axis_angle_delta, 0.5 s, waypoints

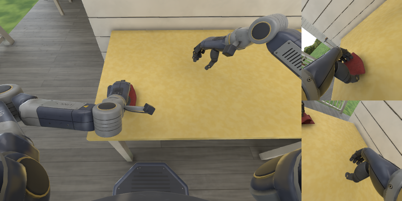R 544 -215 903, 5 5 -100, 76 65 7, 43, tips 15 18 125, 21 76 125, 4 76 126, -12 77 121, -28 78 109. L 408 95 839, 28 1 -96, -96 -5 -28, 63, tips 15 -8 124, 21 -86 125, 4 -86 125, -13 -86 122, -27 -89 109. Base. Head 0 58. Camera 102 -1 1312, 53 0 -85, 0 -100 0

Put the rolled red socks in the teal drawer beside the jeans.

right position: 0.0 0.0 0.0; gripper: 4.4; thumb: 0.0 0.0 0.0; index: 0.0 0.0 0.0; middle: 0.0 -0.1 0.0; ring: 0.0 0.0 0.0; little: 0.0 -0.1 0.0
left position: 0.1 0.0 -1.4; rotation: -0.01 0.88 -0.47 0.1; gripper: 6.3; thumb: 0.0 0.0 0.0; index: 0.0 0.0 0.0; middle: 0.1 0.0 0.0; ring: 0.0 0.0 0.0; little: 0.0 0.0 0.0
head: -0.1 0.0
